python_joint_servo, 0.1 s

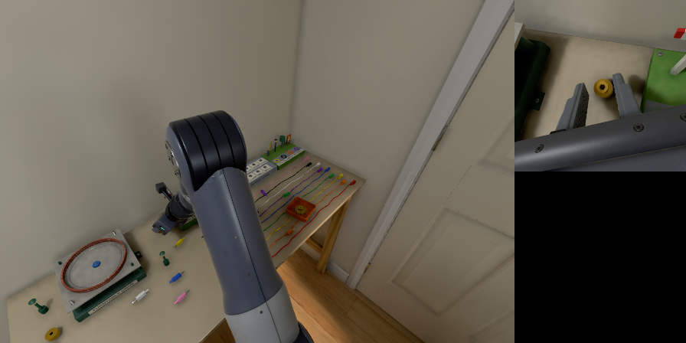R joints 9 38 100 76 26 -106, 588 13 815, 58 34 -74, 51 -86 0, 33. Torso joints 390. Base. Camera 6 96 1428, 59 -52 -62, -66 -75 0
arm.servo_j([0.158, 0.662, 1.745, 1.319, 0.460, -1.848])
arm.gripper.move(0.033)
torso.move(0.390)
base.move(0.000, 0.000, 0.000)

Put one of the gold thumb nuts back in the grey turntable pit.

arm.servo_j([0.156, 0.692, 1.750, 1.391, 0.451, -1.926])
